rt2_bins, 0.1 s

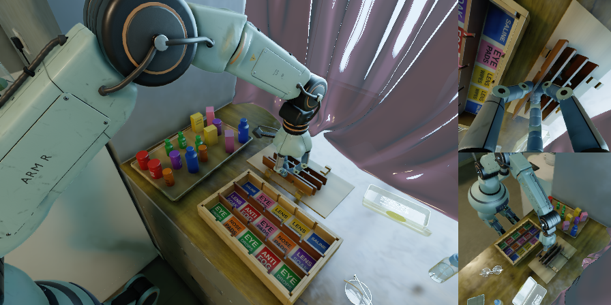R 559 -153 61, 0 0 -100, 99 -15 0, 0, tips 0 -10 146, 5 4 145, -5 4 144. Base. Camera 102 -340 573, 55 48 -68, 64 -77 -3

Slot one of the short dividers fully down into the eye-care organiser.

0 123 126 135 128 128 117 188 128 128 128 128 128 128 128 128 128 128 128 128
